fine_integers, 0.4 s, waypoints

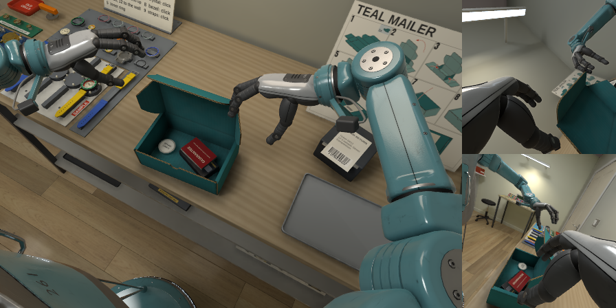R 501 -155 225, -30 29 -91, 13 96 27, 72, tips 15 3 125, 21 90 125, 4 91 125. L 503 127 243, 54 -50 -68, -49 46 -74, 71, tips 15 -4 125, 21 -90 126, 4 -90 125. Base. Camera 184 -244 652, 48 20 -86, 43 -90 4
50062,-15483,22512,-1192,-27844,-4089,7214,1515,333,12489,2111,9030,12549,435,9062,12542,50323,12657,24285,-10382,23968,-10509,7079,1503,-408,12485,2068,-8979,12568,437,-8996,12528,0,0,0

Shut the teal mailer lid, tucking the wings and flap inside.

51744,-14743,23874,-900,-27683,-5553,7239,1521,296,12486,2108,9000,12548,435,9103,12543,50815,12890,24459,-8306,27327,-10099,7130,1519,-341,12475,2072,-8985,12565,437,-9073,12528,8,-12,2
